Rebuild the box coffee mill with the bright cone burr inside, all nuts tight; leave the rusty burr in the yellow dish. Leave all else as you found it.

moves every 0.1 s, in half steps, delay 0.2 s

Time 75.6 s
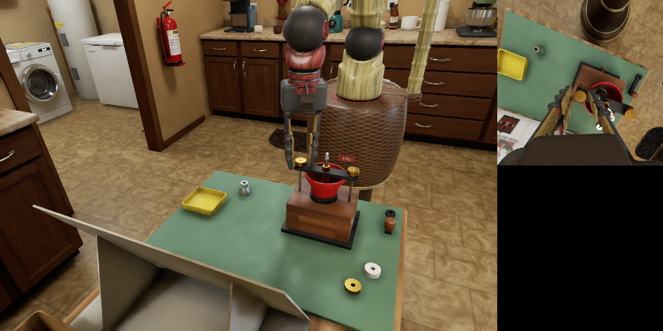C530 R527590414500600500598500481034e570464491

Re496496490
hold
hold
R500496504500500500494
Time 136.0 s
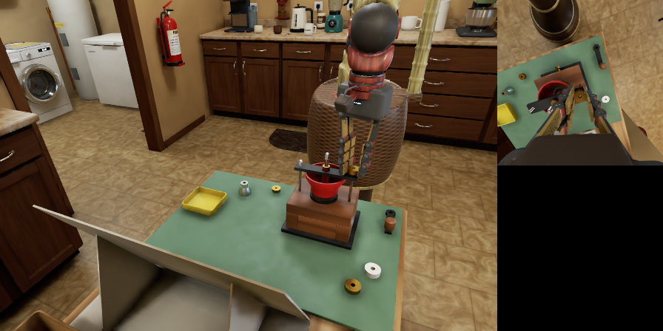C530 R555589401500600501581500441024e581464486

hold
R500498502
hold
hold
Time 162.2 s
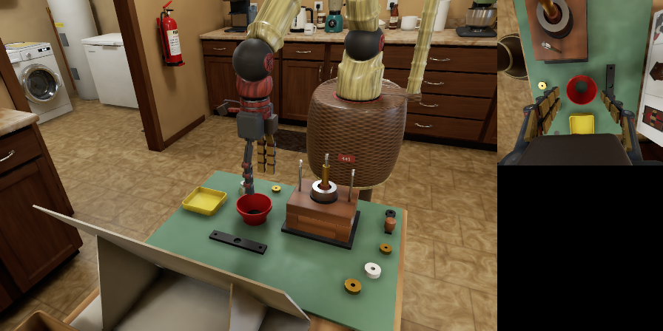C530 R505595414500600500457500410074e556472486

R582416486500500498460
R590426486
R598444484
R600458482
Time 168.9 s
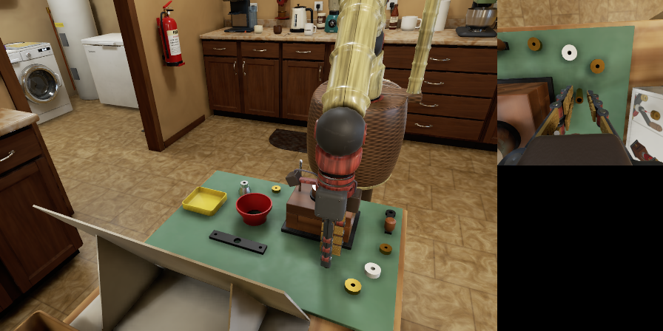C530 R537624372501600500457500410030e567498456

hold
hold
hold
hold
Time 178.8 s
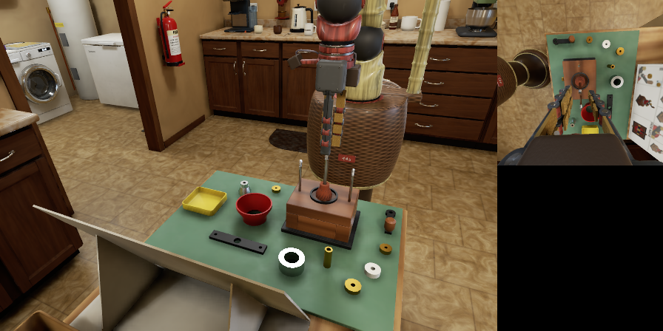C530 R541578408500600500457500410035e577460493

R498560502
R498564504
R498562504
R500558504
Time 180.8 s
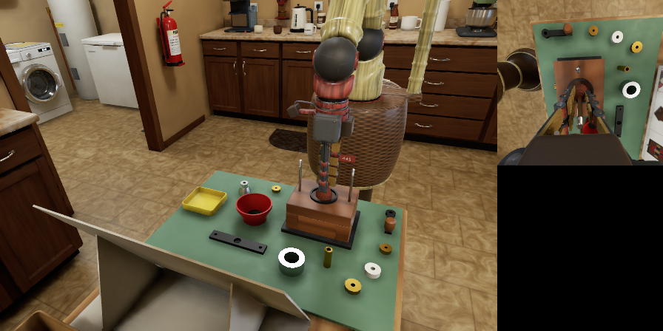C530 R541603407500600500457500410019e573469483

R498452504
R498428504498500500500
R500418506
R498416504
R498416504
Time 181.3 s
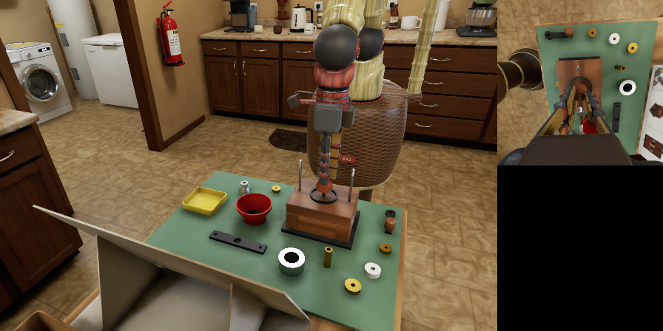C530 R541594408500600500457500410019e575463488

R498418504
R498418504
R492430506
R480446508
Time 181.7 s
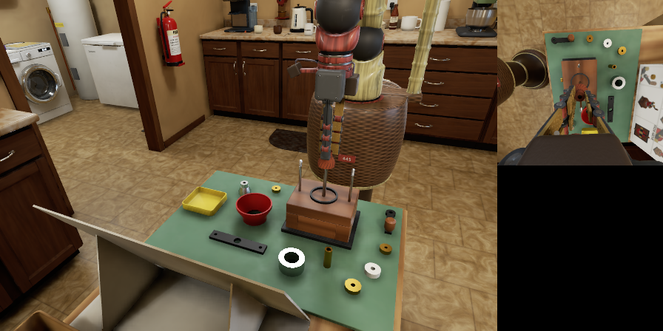C530 R541577408500600500457500410019e578458494

R452472517
R425500526
R403524532
R395536536
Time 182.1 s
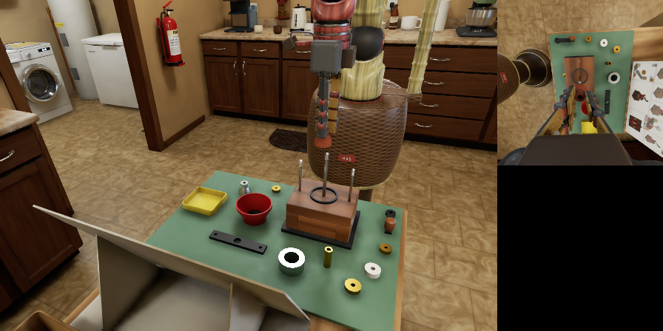C530 R532569411501600500457500410019e575457496

R397544538
R399548538
R401552536
R403554536
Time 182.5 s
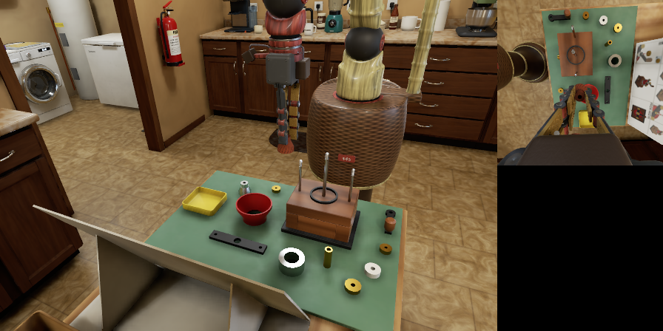C530 R513577417501600500457500410019e564462495

R405556534
R405560534
R407562534
R409564532
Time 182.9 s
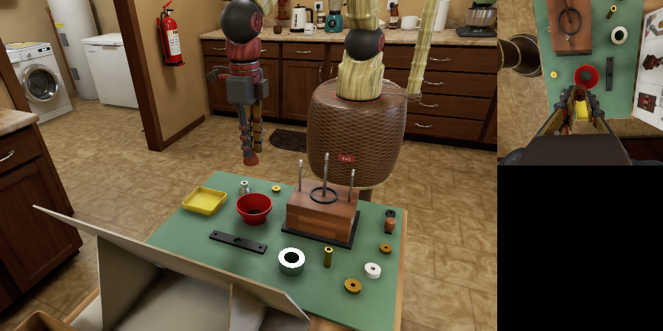C530 R493589423501600500457500410019e551470492

R413564532
R417566530
R431560525
R448552519
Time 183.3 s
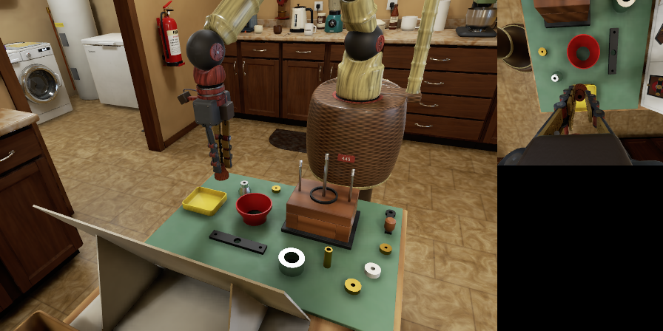C530 R473603430501600500457500410019e538481491

R470536511
R488524506
R498510502
hold
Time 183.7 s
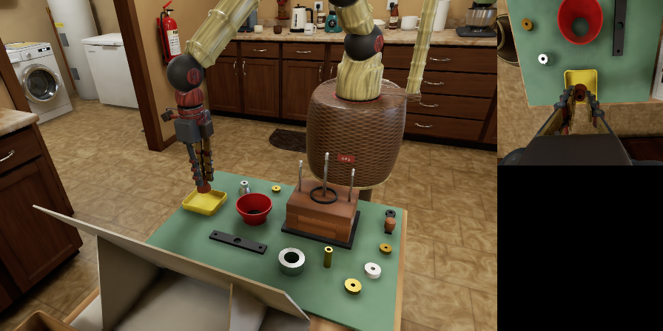C530 R463614433501600500457500410019e531488490

hold
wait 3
R506494498
R508492498
hold
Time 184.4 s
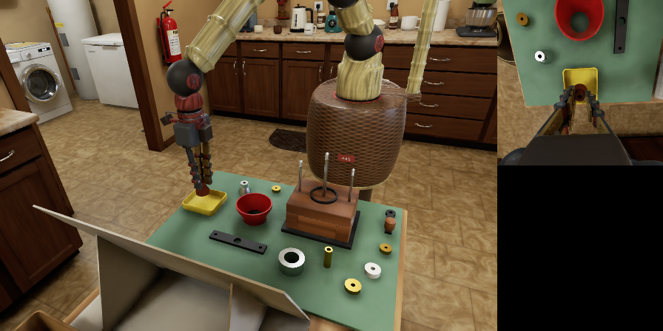C530 R463615433500600500457500410019e531489489

hold
R502496502
hold
R502502500
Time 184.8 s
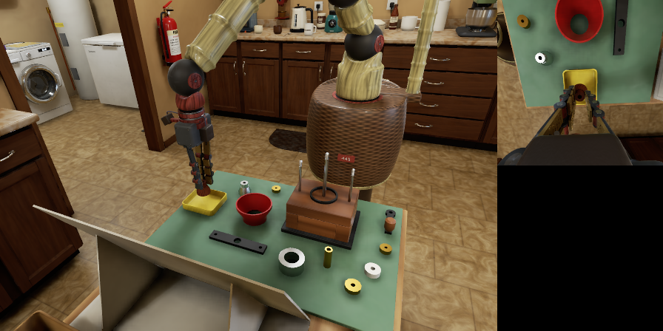C530 R464615433500600500457500410019e531488489

R504512500
R504524500
R504530500
R504530500500500500515
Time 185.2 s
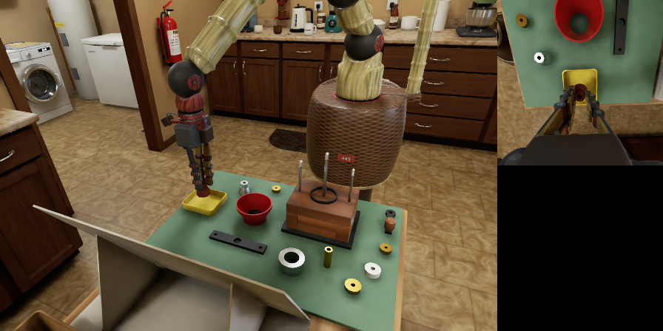C530 R464617432500600500457500410019e531490489

R502522500
R502510500
hold
hold
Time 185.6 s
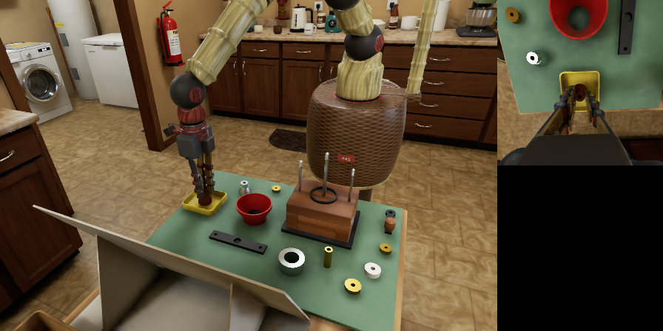C530 R463623432501600500457500410023e529493487

R502496502
hold
hold
hold
R504480502
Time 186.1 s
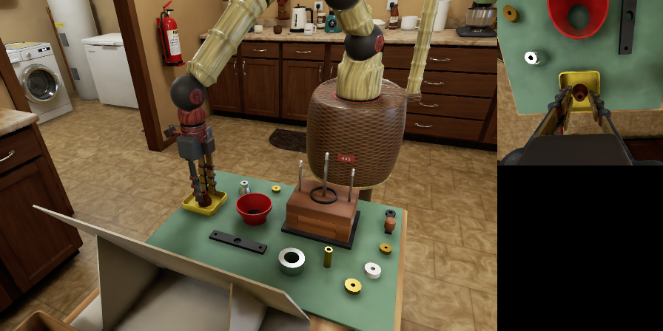C530 R464624432501600500457500410035e529493487

R504462502
R512454506
R528460511
R554472523
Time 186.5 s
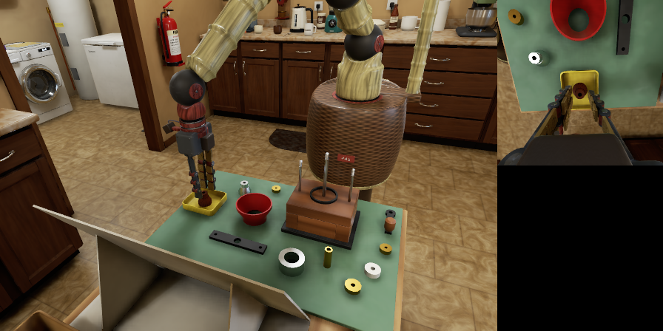C530 R464618432500600499457500410035e531490489

R577480532
R589490538
R589496538
R575502532
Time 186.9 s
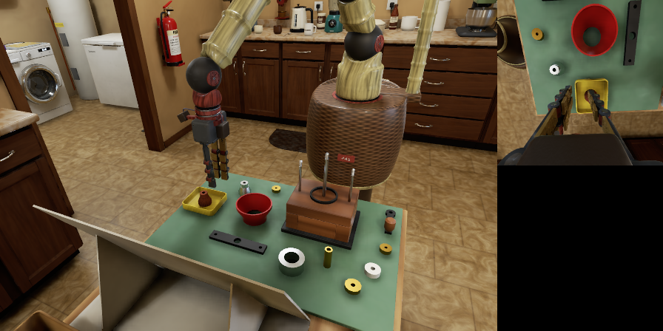C530 R478614438500600499457499410035e540480493

R559506525
R538508515
R524508509
R512504506
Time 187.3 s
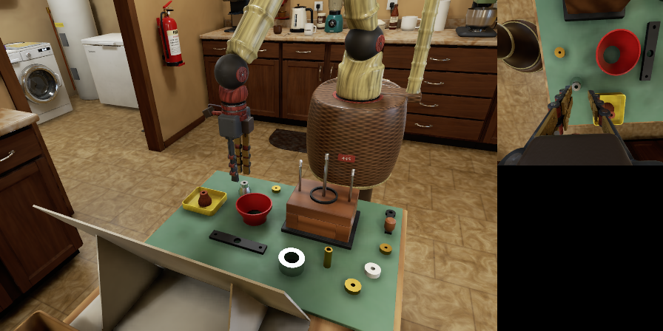C530 R490616444500600499457499410035e546475496

hold
hold
hold
R504516500
R504534498500500500477
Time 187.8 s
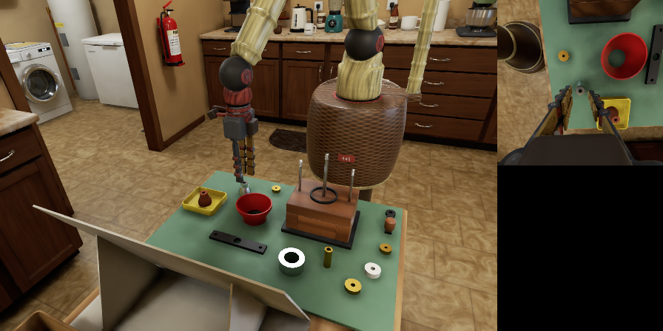C530 R492617444500600500457500410035e546475496

R506538500
R502524500
R504510502
hold
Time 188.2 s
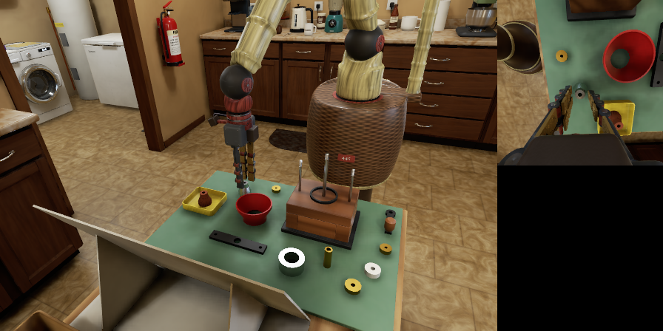C530 R492623444501600500457500410034e544479493

hold
hold
hold
R502476500
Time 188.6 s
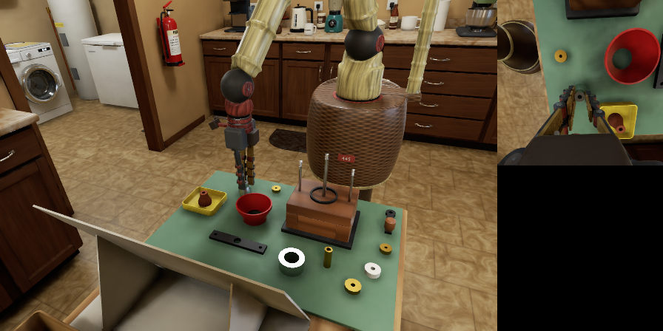C530 R492624444501600500457500410020e544479493

R504452498
R514420492
R528404485
R537396473
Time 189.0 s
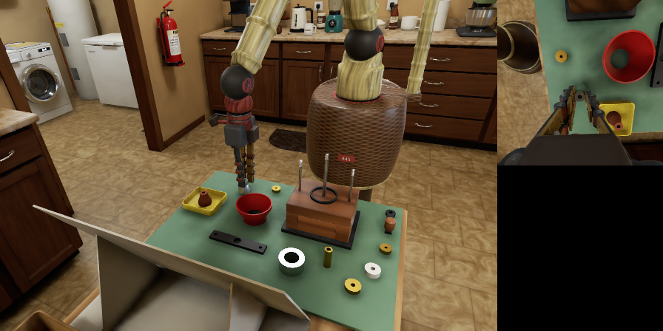C530 R492619444501600500457500410020e547474496

R547400465
R553408459
R559412455
R565418453
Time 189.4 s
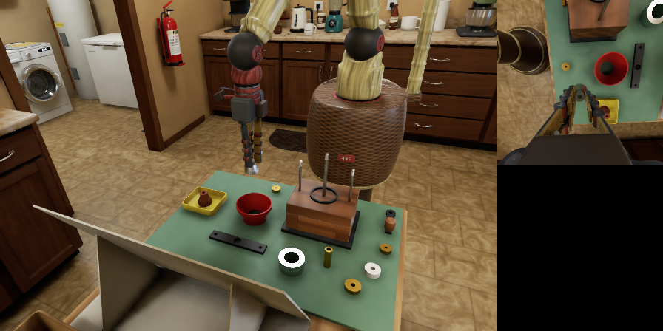C530 R500599438500600500457500410020e558465499

R569420451
R573426448
R573430444
R577436442
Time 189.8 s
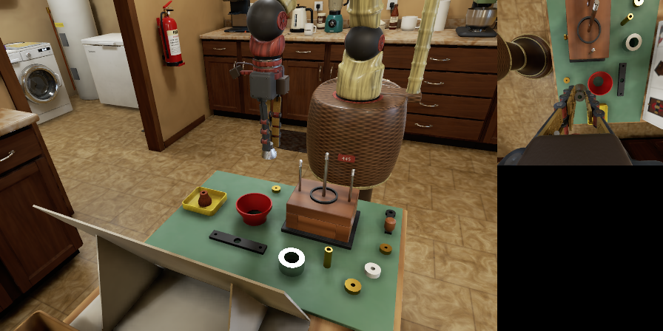C530 R513583428500600500457500410019e568459500

R579442442
R577452442
R573464446
R561488457
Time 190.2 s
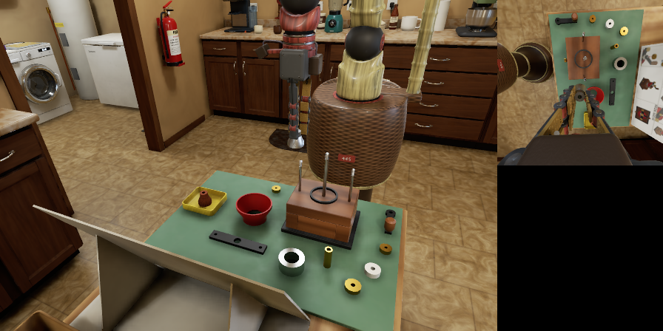C530 R529571416500600500457500410019e575457499

R545506469
R524518485
R508518496
R500510502
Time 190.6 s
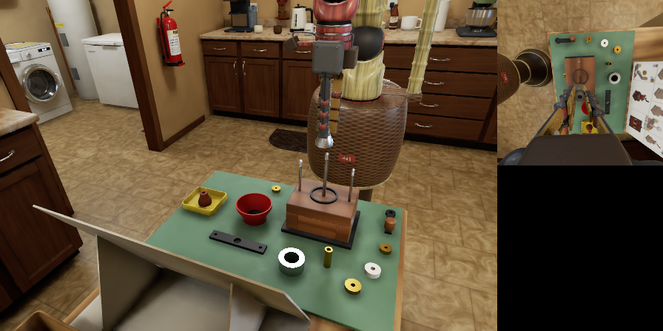C530 R541571407500600500457500410019e578458495

R498500504500500500500
hold
hold
hold
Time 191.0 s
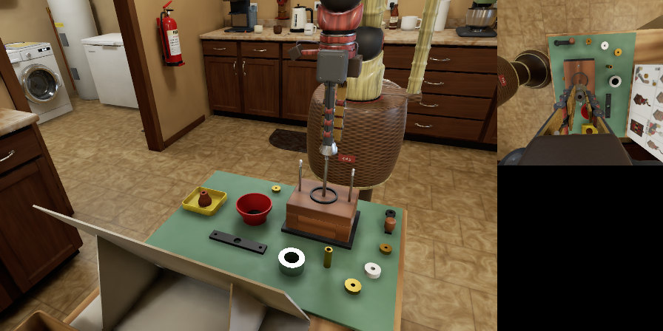C530 R541572407500600500457500410019e578458495

hold
R498498504
R496498506
hold
hold
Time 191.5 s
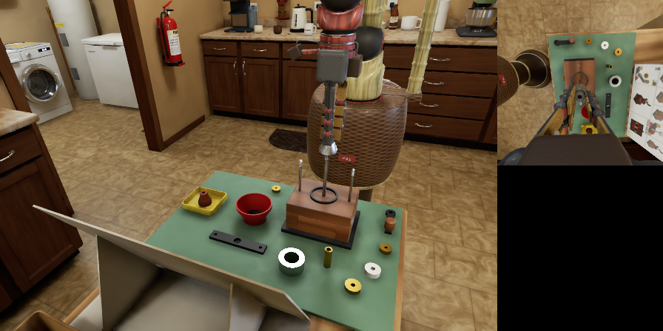C530 R541573407500600500457500410019e578458494

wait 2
R500502502
R500506502
R500508502
R500508502
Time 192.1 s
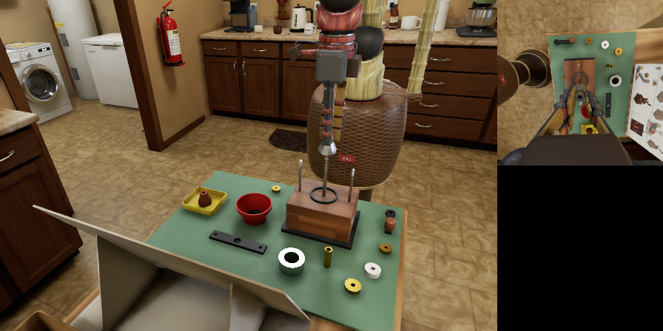C530 R541573407500600500457500410019e578458494

R500508504
R500508504
R498508504
R498508504
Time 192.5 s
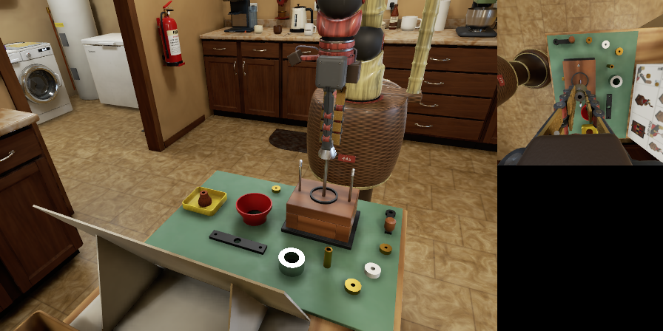C530 R541576407500600500457500410019e577459493

R498508502
R500496502
hold
hold
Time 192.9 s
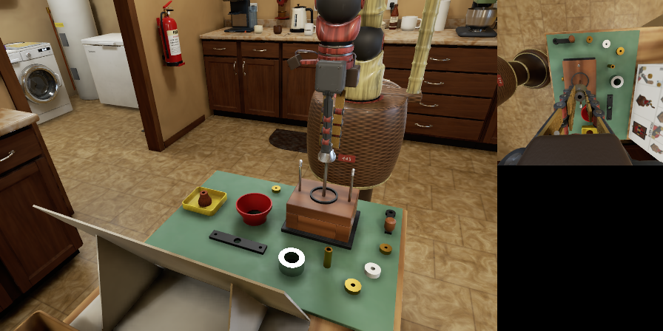C530 R541577407500600500457500410019e577460493

hold
hold
hold
hold
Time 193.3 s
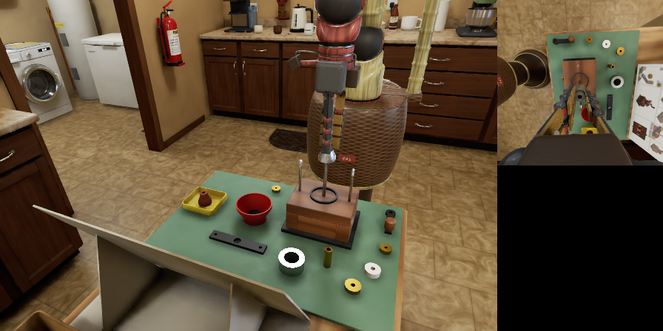C530 R541577407500600500457500410019e577459493

R498496502
R496498502
hold
R498498502
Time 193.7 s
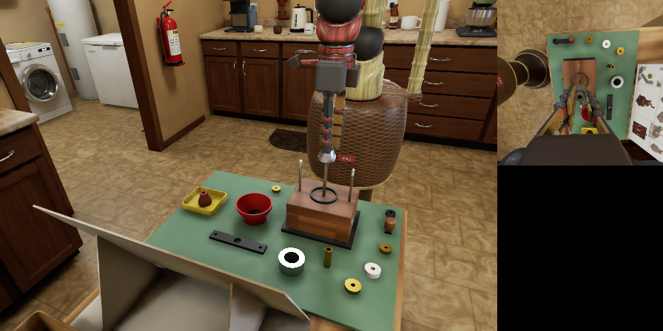C530 R541577407501600500457500410019e577460493

R500498502
hold
R500496504
hold
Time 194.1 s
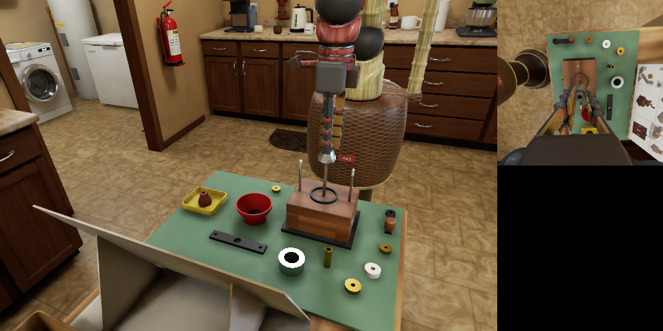C530 R541578407500600500457500410019e577460493

R500494506
R498496506
R496496504
R496496502
hold
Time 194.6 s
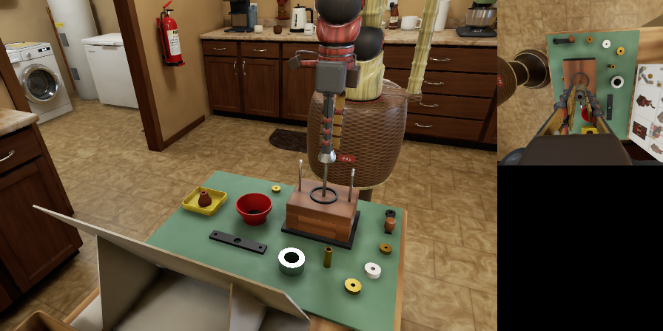C530 R541578408501600500457500410019e577459493

R498496502
R500500502
R500504502
R500508504
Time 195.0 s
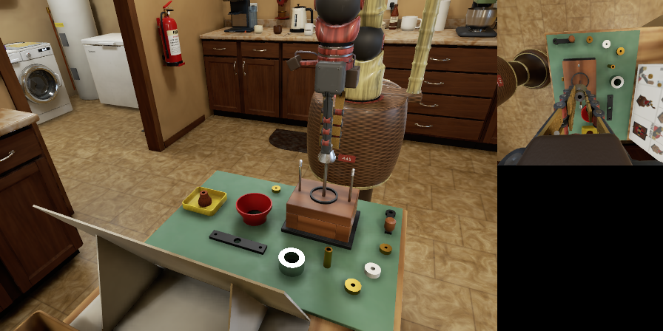C530 R541578407501600500457500410019e577460493

R498506504
R498506504
R498506502
R500508504
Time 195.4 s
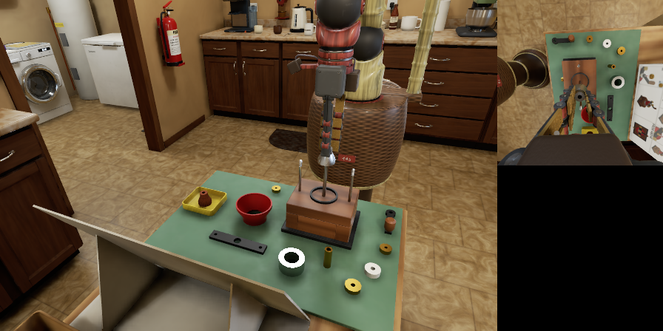C530 R541580407501600500457500410019e577460492

R500508502
R500508504
R498508504
R498508504
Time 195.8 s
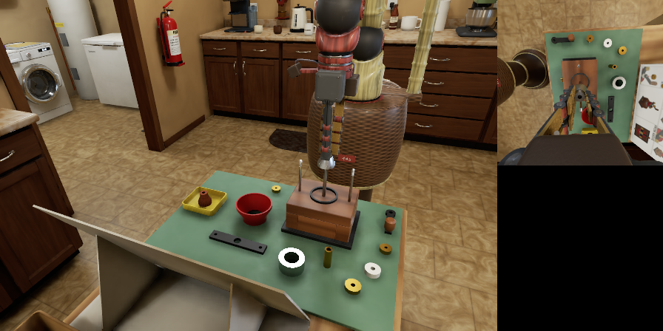C530 R541583407500600500457500410019e576461491

R500506502
R500508502
R498496502
R498492502
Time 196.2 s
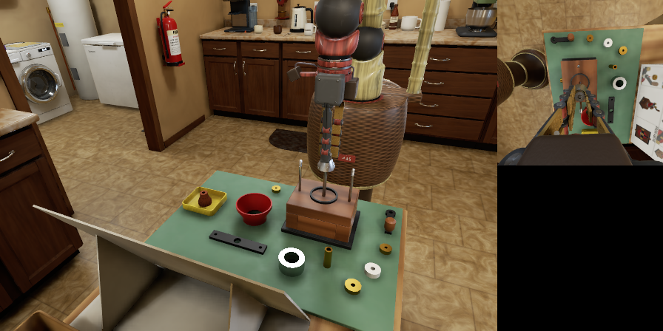C530 R541584407500600500457500410019e576462490

hold
hold
hold
hold
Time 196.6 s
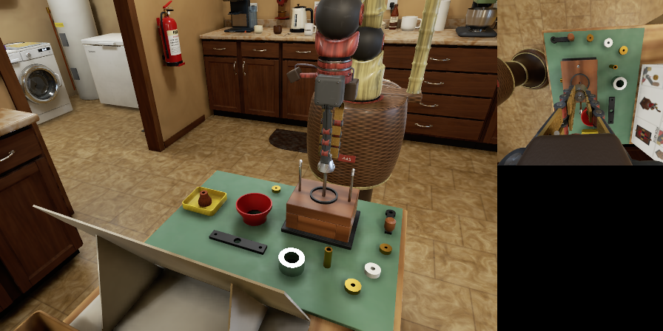C530 R541584407500600500457500410019e576461491

hold
R500496502
R502498502500498500500
R502498504
hold
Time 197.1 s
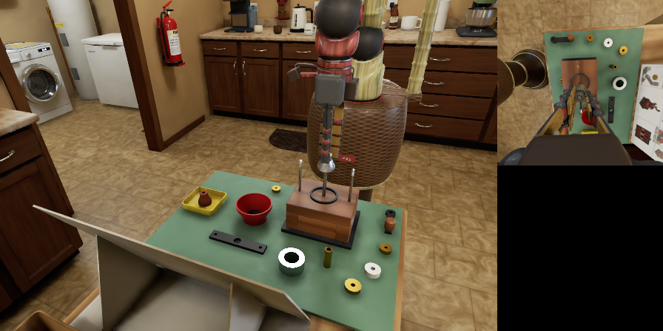C530 R541584407500600500458500409019e576461491

R498496506
hold
R496496504
R496496502
